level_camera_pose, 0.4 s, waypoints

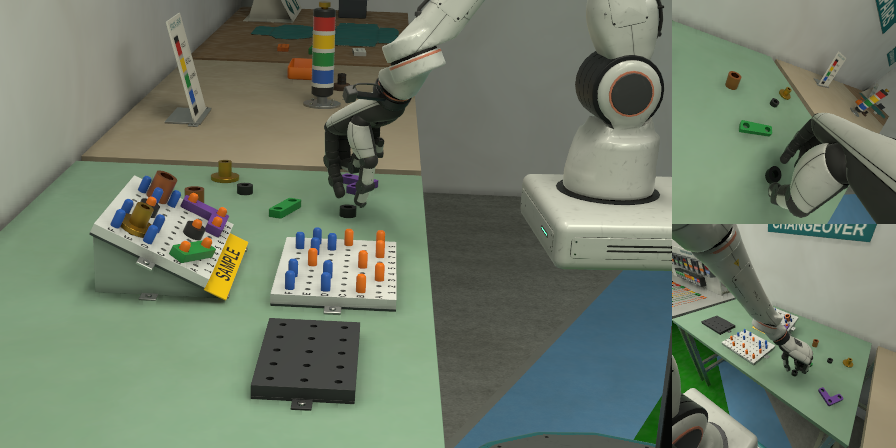R 41 546 1878, 1 100 0, -57 0 82, 22, tips 21 36 176, 21 97 178, 9 62 105, -14 58 93, -31 55 84. Camera 591, 1 31 95, 100 -3 0
R510637720501600500443500582022t500500500i500500500m500500500r500500500l500500500

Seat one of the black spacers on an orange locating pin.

R510640721500600500443500582022i500499500m499500499l501500499
